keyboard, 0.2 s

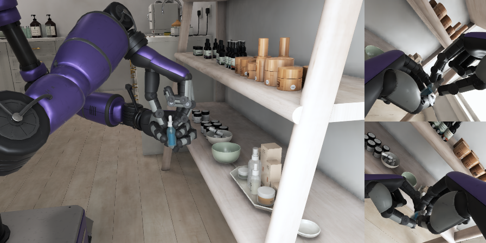R -46 276 936, 2 100 -9, 97 0 26, 12, tips 27 61 218, 42 101 219, 11 97 220, -17 71 115, -38 69 104. L -44 335 938, 7 9 -99, -100 -1 -7, 23, tips 27 -58 218, 41 -105 219, 11 -107 219, -18 -75 98, -39 -73 89. Camera 487, -1 29 96, 100 3 0

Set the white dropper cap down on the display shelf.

R> s1 q9 j1 x12 thumb 0 9 -2 index -1 -6 -1 middle 0 1 -2 ring 0 0 -2 little 1 0 -2 L> e2 x15
